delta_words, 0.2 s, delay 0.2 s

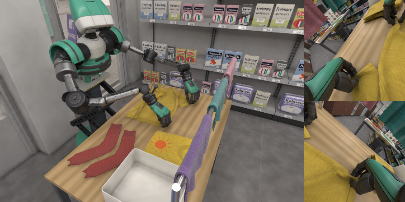R 53 652 777, 1 100 0, 89 -1 -47, 8, tips 16 38 122, 21 59 124, 4 63 124, -12 60 122, -28 62 109. L 234 651 986, -1 100 0, -48 0 88, 5, tips 16 -41 122, 21 -59 124, 4 -62 124, -13 -60 121, -28 -62 109. Base. Camera 666, -1 55 84, 100 2 0

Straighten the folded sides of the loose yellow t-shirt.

R right 0 close 8t500504499i499497500m500497500r500497500l500497500 L right 0 close 5t500496499i500504499m500504499r500504500l500504500 B500500500
